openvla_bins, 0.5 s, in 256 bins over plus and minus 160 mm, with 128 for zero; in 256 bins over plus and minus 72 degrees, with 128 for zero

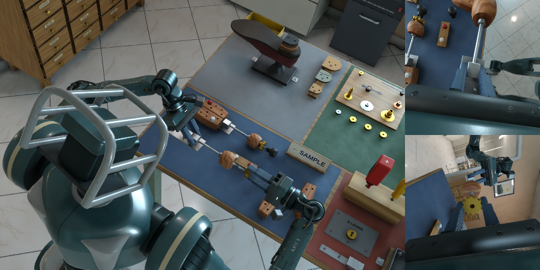R 141 110 1314, -81 -51 28, 8 -57 -82, 33. L -25 10 1367, 40 76 52, -57 65 -50, 22. Base. Camera 1308, 8 -56 -82

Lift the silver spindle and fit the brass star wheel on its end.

127 128 125 128 128 128 0 128 128 128 128 128 128 1 128 128 128
